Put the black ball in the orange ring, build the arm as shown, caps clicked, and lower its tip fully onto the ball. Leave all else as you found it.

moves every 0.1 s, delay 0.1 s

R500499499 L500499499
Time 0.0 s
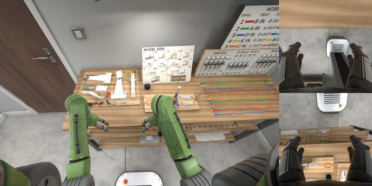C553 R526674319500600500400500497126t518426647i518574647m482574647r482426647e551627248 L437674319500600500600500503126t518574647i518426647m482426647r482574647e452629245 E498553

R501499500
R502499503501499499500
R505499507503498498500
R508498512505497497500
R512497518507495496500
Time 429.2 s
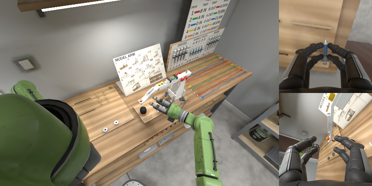C549 R527639356423516561544584533046t518469646i518531646m482531646r482469646e558624242 L360676357502600500421501438009t518512647i518487647m482487646r482512646e417617307 E529549

R548469495523501477500 L556477512497493491500
R547469495522501476500 L557478513497492491500
R547469495521501474500 L557479513497492491500
R547468495520500474500 L557479512496492490500
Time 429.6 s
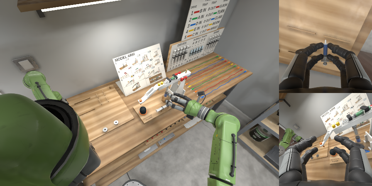C549 R547625354430520569568548555046t518469646i518531646m482531646r482469646e561623240 L383666363512599497429507430009t518512647i518487647m482487646r482512646e426618308 E529549

R547468494520500474500 L558478511496492490500
R547468494519500473500 L559478512496492491500
R547469495518500473500 L558478512496493491500
R547468495517499473500 L558478512495493491500
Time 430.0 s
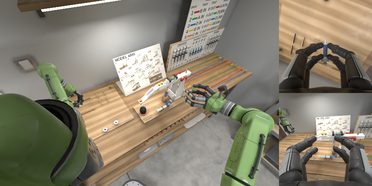C549 R568612353439524576578500563046t518469646i518531646m482531646r482469646e568620243 L408657369525597495439511421009t518512647i518487647m482487646r482512646e435610309 E529549

R547468495517499472500 L558478512495492491500
R547469495516499472500 L558478512495492491500
R546469494515499472500 L558478511495493491500
R546469494514498471500 L559478511495493491500
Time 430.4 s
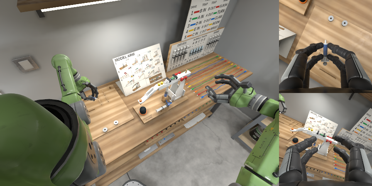C549 R589599351449527581567453558046t518469646i518531646m482531646r482469646e576616247 L432648374537593492450512414009t518512647i518487647m482487646r482512646e443599310 E529549

R547469494513498470500 L558479512495493491500e516486509
R547468495513498470500 L558478512494493491500e515492510
R546469495512498470500e516489506 L558478512494493492500e516495511
R546469495511498470500e526476508 L558478512494493492500e516497512
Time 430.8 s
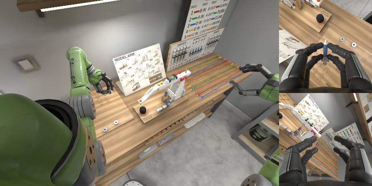C549 R609585350459531586535419546046t518469646i518531646m482531646r482469646e588608252 L457639380548587489461510409009t518512647i518487647m482487646r482512646e450593314 E529549

R546468495509498470500 L558478512494493491500
R545469494509498470500 L558478511494493491500
R541473494508498472500 L558479511494494492500
R525483496505499483500 L555479511494494493500
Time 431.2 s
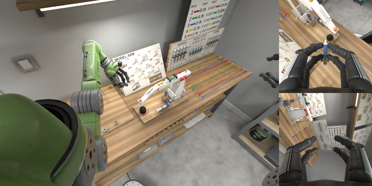C549 R629571348469533589493406533046t518469646i518531646m482531646r482469646e600597254 L483630386559580487471505404009t518512647i518487647m482487646r482512646e457590318 E529549

L550481510494494493500
L530488505
L510495501
R497499499500500500500
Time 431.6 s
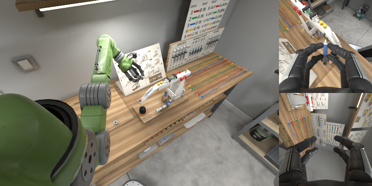C549 R636567348473534590478407528046t518469646i518531646m482531646r482469646e603593255 L502623390566573485478499402009t518512647i518487647m482487646r482512646e462586323 E529549

L499499498500499499500
hold
L500499499500500499500
hold
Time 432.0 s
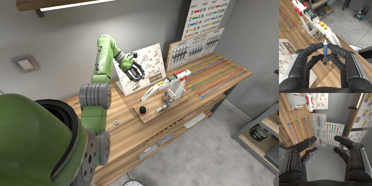C549 R636567348473534590478407528046t518469646i518531646m482531646r482469646e603593255 L503623390567573485479499402009t518512647i518487647m482487646r482512646e463587323 E529549

R500500499
hold
L499499498
hold
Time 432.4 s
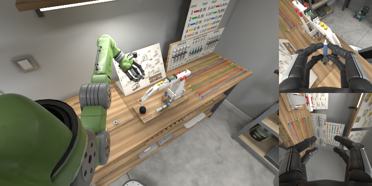C549 R636567348473534590478407529046t518469646i518531646m482531646r482469646e603593255 L503623390567572485479500402009t518512647i518487647m482487646r482512646e463587323 E529549

hold
hold
R500500499 B500498501
B502494505
B504487512
